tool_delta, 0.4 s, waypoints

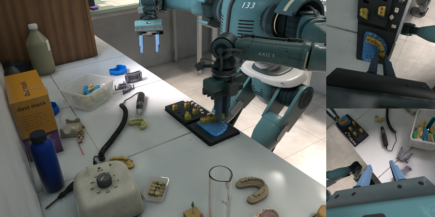R -76 373 1132, -1 77 -63, -100 0 1, 50. L 148 457 756, 0 100 1, 86 0 50, 15. Base. Camera 515, -3 49 87, 100 6 0

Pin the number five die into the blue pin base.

R500500500 L501500508500500500485
